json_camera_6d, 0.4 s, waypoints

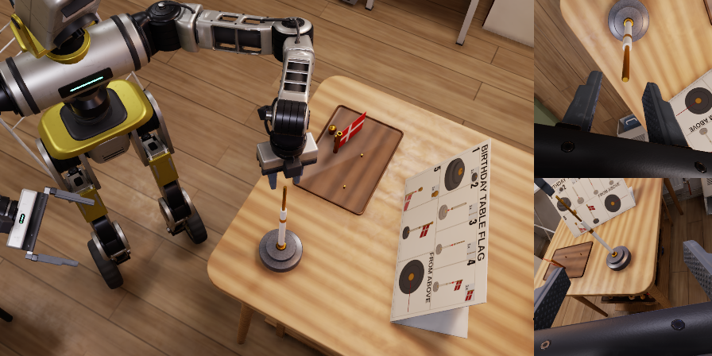R -364 105 1119, 91 25 32, -19 96 -20, 110. L 36 4 1200, -3 53 85, 96 -23 17, 40. Camera 1434, 1 -50 -87
{"right": {"position": [-0.364, 0.105, 1.119], "rotation": [0.360, -0.122, -0.925, -0.195, 0.960, -0.203], "gripper": 0.110}, "left": {"position": [0.036, 0.004, 1.200], "rotation": [-0.286, -0.814, 0.505, 0.958, -0.229, 0.173], "gripper": 0.040}}

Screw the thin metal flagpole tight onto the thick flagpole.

{"right": {"position": [-0.364, 0.105, 1.119], "rotation": [0.360, -0.122, -0.925, -0.196, 0.959, -0.203], "gripper": 0.110}, "left": {"position": [0.019, 0.002, 1.225], "rotation": [-0.813, -0.455, 0.363, 0.576, -0.542, 0.612], "gripper": 0.040}}
